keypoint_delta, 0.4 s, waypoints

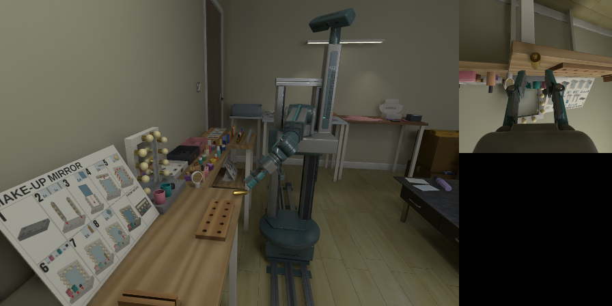R 90 436 980, -72 67 -17, 23 0 -97, 34. Base. Camera 492, 0 29 96, 100 -1 0

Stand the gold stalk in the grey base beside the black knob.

R482533496500500499500500499 B500500500
